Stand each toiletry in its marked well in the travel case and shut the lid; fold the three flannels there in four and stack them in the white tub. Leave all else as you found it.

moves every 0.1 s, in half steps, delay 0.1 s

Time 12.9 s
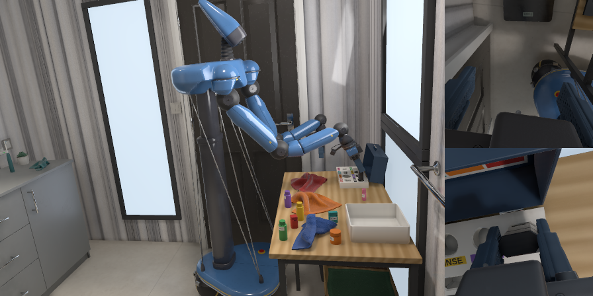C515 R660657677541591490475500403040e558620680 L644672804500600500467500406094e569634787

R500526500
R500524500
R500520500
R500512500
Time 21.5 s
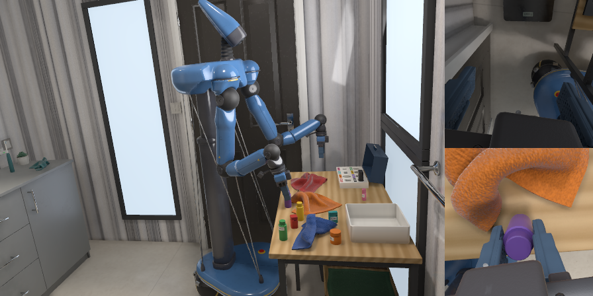C515 R557667636525597496484500401032e489639689 L644672804500600500467500406094e569634787

hold
R500500500500500500497
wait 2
R500488500
R500474500499500498500
R510458505499500496500
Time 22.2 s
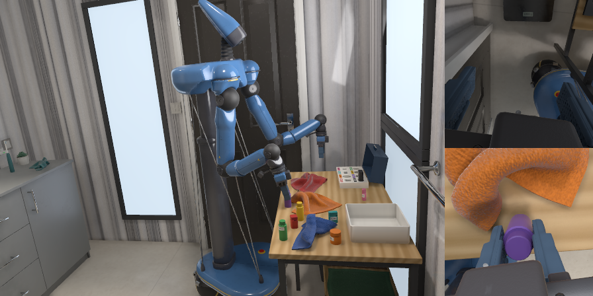C515 R557666636525597496484500401031e489640689 L644672804500600500467500406094e569634787

R524448512498500494500
R545446524498500490500
R564450534500500487500
R571464542499500492500
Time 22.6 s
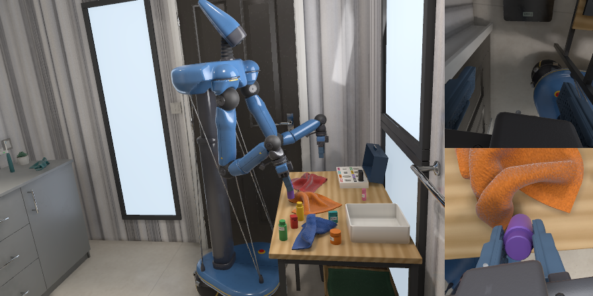C515 R563655639530595495484499401031e492640685 L644672804500600500467500406094e569634787

R574480545500500496500
R578492548
R578498548500500500500
R578500550501500502500
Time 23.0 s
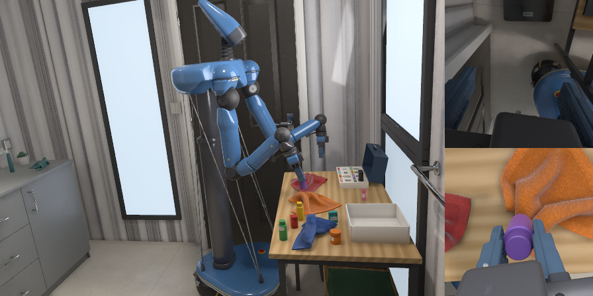C515 R580650648533594494483500401031e500641678 L644672804500600500467500406094e569634787

R578502550501500504500
R578502550
R576500550501500502500
R576500550501500502500
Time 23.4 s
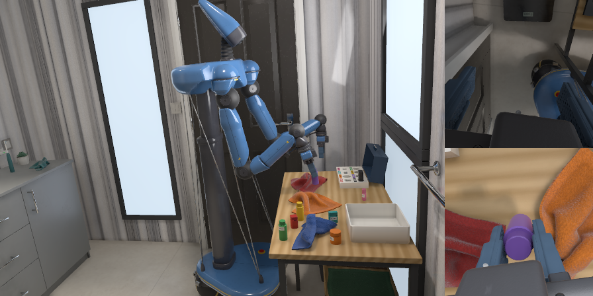C515 R598651659531595494483499401031e514640676 L644672804500600500467500406094e569634787

R578500548501500502500
R578500548503498501500
R576500550503498503500
R576500550
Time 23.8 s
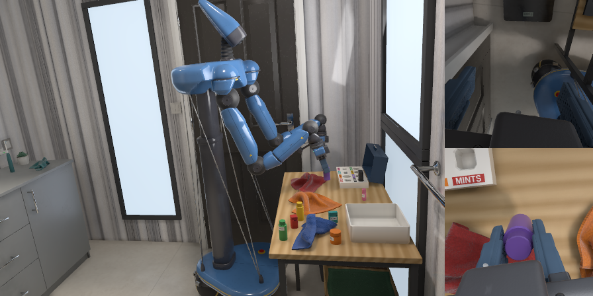C515 R615651670529596495483500401031e530636677 L644672804500600500467500406094e569634787

R578498550501500502500
R578500548
R578500548501500502500
R576502544501500502500
